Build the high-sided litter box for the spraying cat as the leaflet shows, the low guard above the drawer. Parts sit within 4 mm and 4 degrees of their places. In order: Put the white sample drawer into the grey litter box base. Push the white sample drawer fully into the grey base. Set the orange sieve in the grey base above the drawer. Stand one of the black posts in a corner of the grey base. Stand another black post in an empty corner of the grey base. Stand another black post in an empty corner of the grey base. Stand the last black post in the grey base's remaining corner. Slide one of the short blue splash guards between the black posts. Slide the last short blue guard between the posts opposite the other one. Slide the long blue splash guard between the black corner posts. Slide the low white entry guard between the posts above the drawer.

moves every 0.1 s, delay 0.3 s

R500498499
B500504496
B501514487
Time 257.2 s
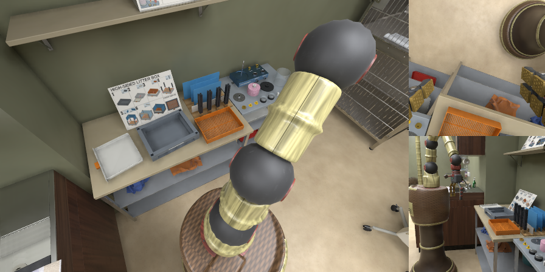C555 R595689378500600499436499424132e551544321

B503528475
R497497495 B504541464
B505551455
B507558448
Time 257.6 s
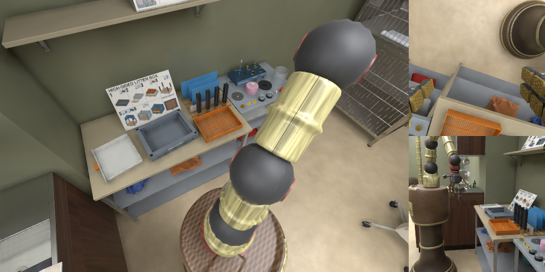C555 R594690377500600499436499424132e548544318

B508561445
B507561445
B506557449
B506550456
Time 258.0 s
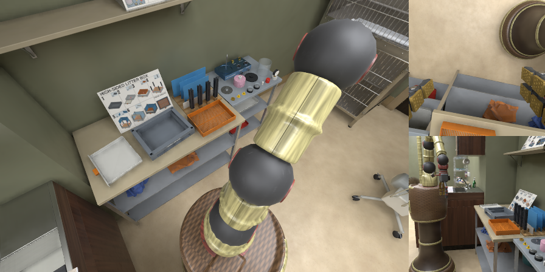C555 R594688378500600500436500424132e550544321

B504539465
B502527476
B501513488
hold
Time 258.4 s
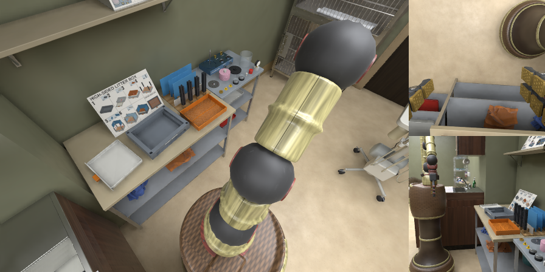C555 R596689379500600500435500424132e553544323

hold
hold
hold
hold
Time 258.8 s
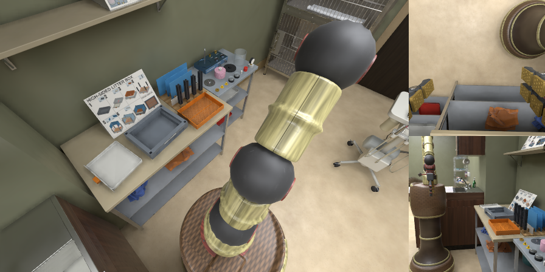C555 R595689379500600499435499424132e551545322

hold
hold
hold
hold
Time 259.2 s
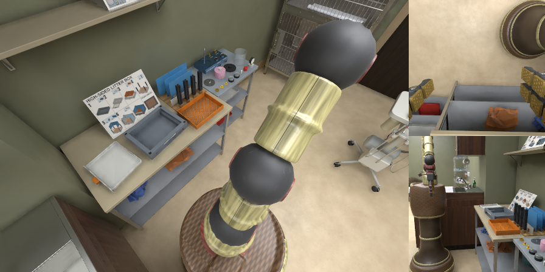C555 R595689378500600499435500424132e551544321

R490501498500500500460
R477503496500500500460
R463505495500500500460
R454507494
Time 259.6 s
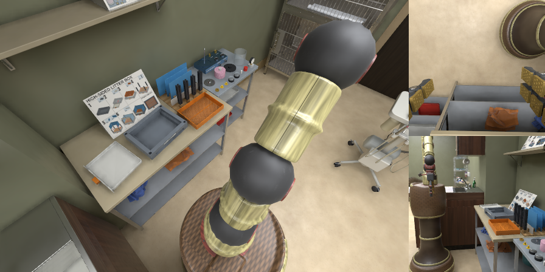C555 R593689378500600499435499424132e550544321

R448510494500499500500
R447511494501499501460
R446511494501499501460
R447510494500499501460
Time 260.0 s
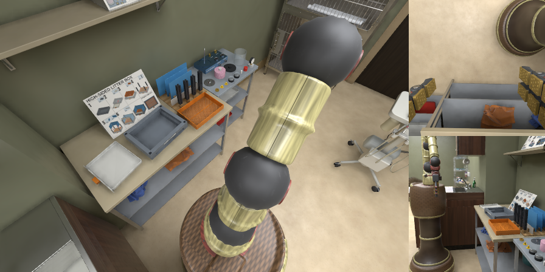C555 R572694376501600499436500423116e542542321

R446510494500499501460
R446510494500499502460
R446510493500500502460
R446510494500500501461
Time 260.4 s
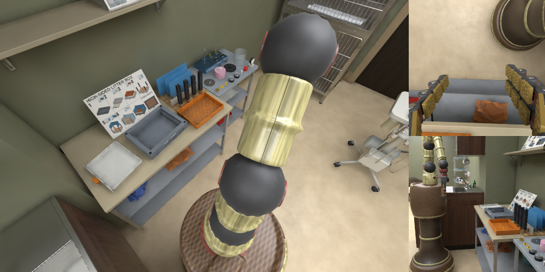C555 R549699374501600499437500423088e533542321

R446510494
R446510494501499502500
R446510494
R446510494
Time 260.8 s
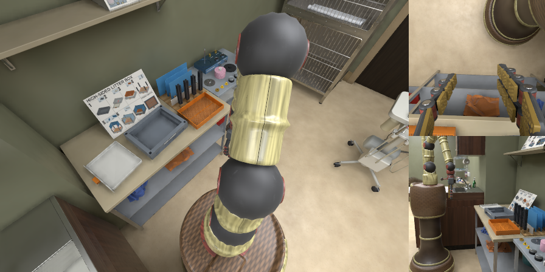C555 R527704372502600499437500422054e523543323

R445511493
R445511494500499501500
R446510494
R446510494
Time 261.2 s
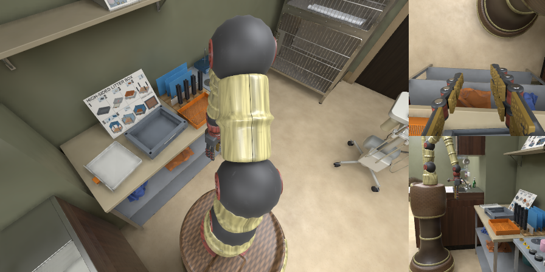C555 R506708370501600500437501422046e512545326

R445510494
R445510494500499502500
R445510495
R446511494
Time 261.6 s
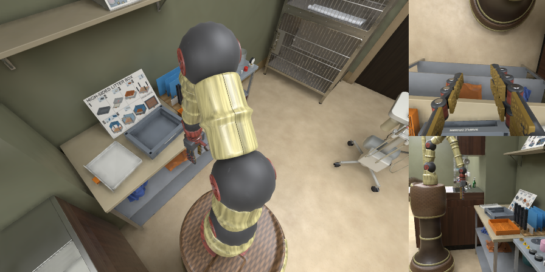C555 R481714368502600500438501421046e499549328

R446511494
R445510495
R445510495500499502500
R446510495
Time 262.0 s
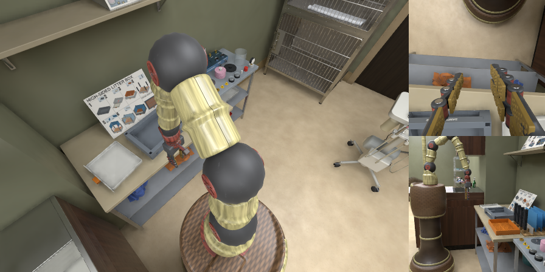C555 R461719366501600500439501421046e484554329

R446510495
R446510495
R446510495
R446510495500499501500
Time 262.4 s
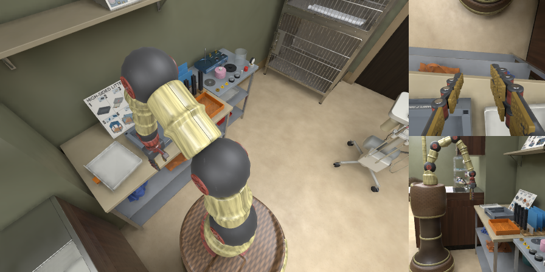C555 R438724364501600500439501421046e470561329

R446510496
R446510496
R446510495
R446510495
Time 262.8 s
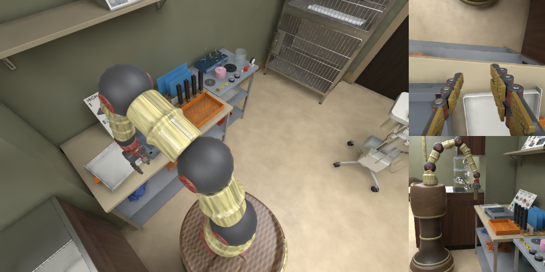C555 R412729362501600500440501420046e457570327

R447510496500499501500
R447510496
R448510496500499502500
R447510496
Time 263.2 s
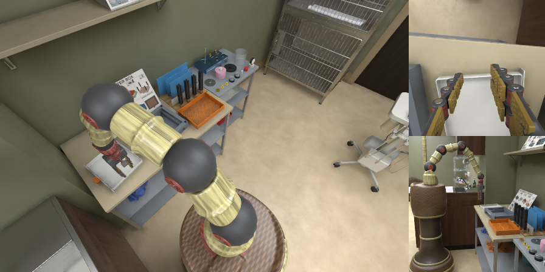C555 R391734360502600500440501420046e444581325

R447509496
R448510495
R450510495500499501500
R454509496
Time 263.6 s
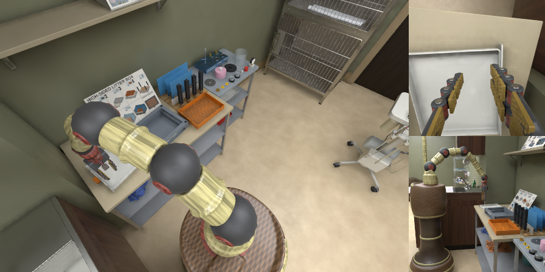C555 R365739357501600500441501419046e433594323

R465506497
R478503498
R490499499
hold
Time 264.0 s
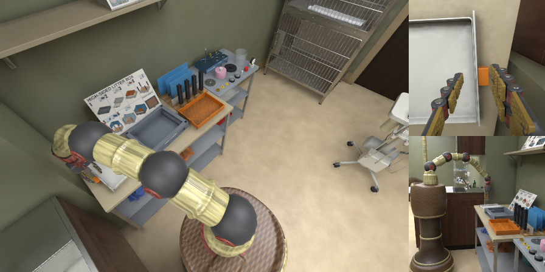C555 R349743356502600500442501419046e425610321

hold
hold
hold
hold
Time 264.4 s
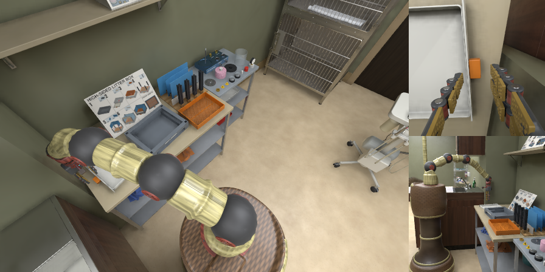C555 R346744356501600500442501419046e424612321

hold
R502497501
hold
R502497500
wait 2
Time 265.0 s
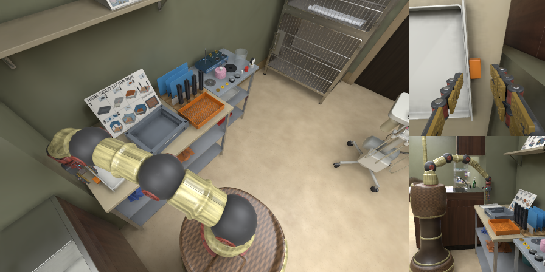C555 R346744356500600500442501419046e424612321

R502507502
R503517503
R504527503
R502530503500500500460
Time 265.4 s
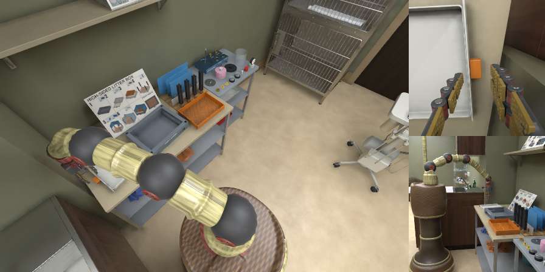C555 R346746357500600500442501419046e424613321

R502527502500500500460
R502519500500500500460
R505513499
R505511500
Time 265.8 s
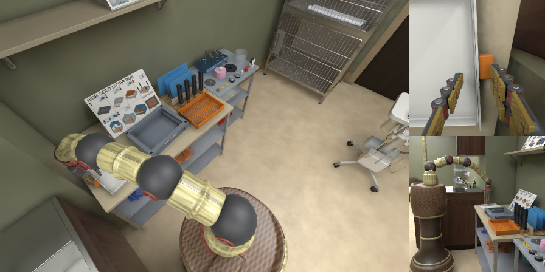C555 R346756358501600500442500419046e422623322

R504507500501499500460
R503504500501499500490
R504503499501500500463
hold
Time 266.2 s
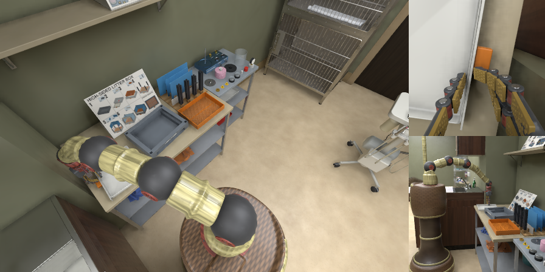C555 R345759358500600500441500419031e422626323

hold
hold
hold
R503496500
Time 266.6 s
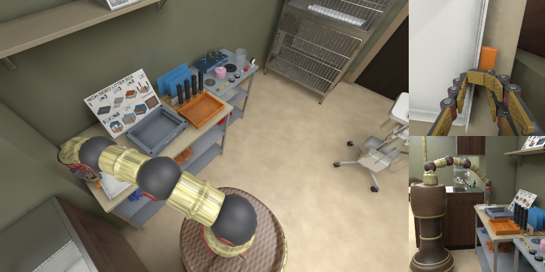C555 R346760358501600501441501419027e422626322

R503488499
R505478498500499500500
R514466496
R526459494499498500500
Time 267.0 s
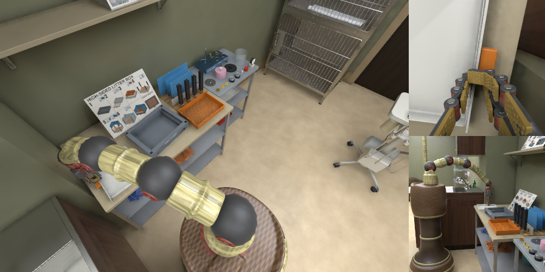C555 R347759357501600501441501419018e423624322

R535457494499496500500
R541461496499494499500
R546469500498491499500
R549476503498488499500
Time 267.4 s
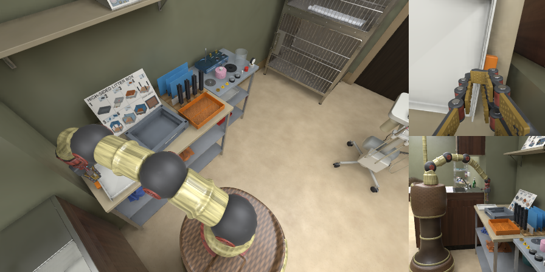C555 R356744355500600500444500417012e428604321

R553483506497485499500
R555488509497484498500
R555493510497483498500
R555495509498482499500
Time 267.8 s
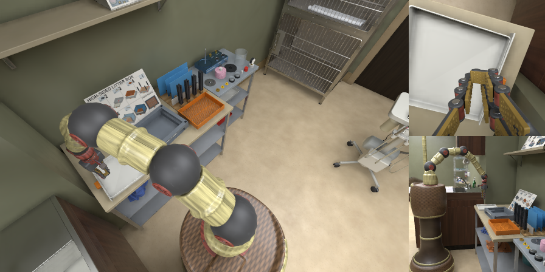C555 R379733356500600497462497407012e439586323

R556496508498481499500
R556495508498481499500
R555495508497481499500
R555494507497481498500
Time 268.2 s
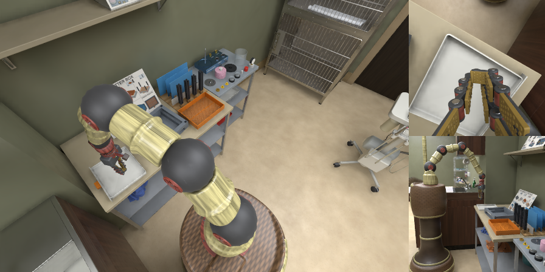C555 R399731359502600494485495401012e449577327

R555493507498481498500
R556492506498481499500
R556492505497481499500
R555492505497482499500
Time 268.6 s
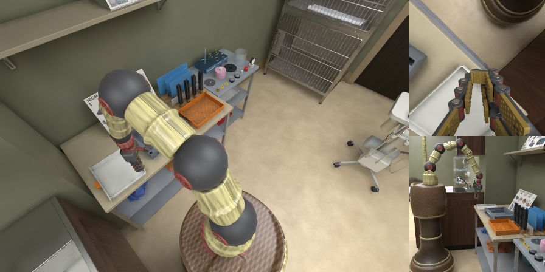C555 R422729362505600491513491401012e460571331

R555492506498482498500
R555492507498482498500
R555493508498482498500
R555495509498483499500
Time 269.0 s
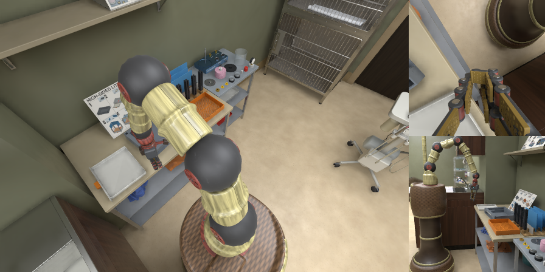C555 R448726364508599489542486410012e472565334

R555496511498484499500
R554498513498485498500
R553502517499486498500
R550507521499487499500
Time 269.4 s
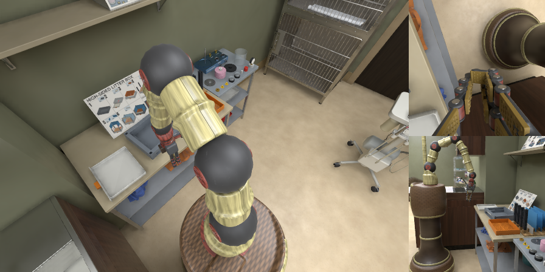C555 R468724368511599488561484422012e484561338

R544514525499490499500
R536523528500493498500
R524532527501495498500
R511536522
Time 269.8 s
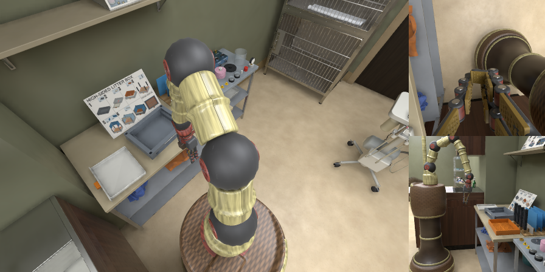C555 R491729378514598487575481436012e494564346

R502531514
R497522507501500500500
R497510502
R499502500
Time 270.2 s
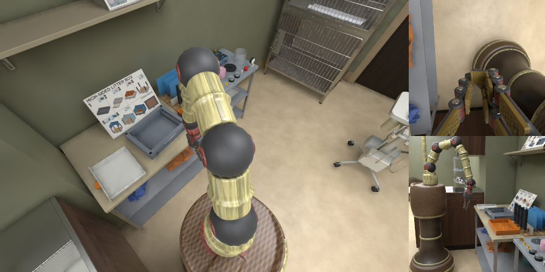C555 R495742385516598487577480439012e495577356

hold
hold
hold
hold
